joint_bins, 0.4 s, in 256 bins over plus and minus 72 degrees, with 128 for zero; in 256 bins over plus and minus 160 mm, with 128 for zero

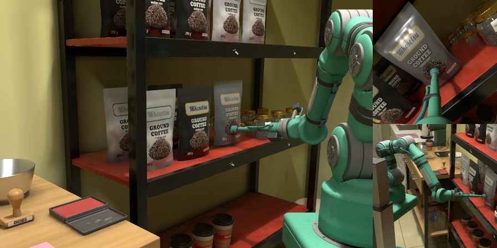R joints 96 -19 80 80 98 70 -131, 230 -609 88, 70 -70 -15, -64 -52 -57, 0. Torso joints 509. Camera 447 723 351, -3 -98 -18, -100 3 1

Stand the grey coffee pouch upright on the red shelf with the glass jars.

128 130 130 126 129 129 126 0 128
